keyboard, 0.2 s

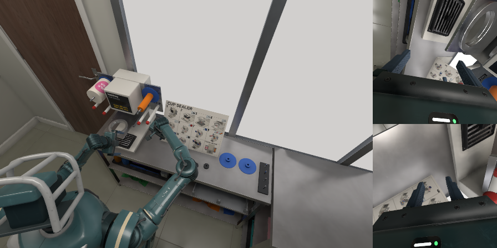R -159 929 686, -24 92 31, -84 -35 41, 50. L -364 904 607, 25 82 52, 10 -56 83, 110. Base. Camera 1077, 2 76 64, 100 -3 0

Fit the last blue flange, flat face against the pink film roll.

L> d22 f21 s21 k7 q3 j3 x39
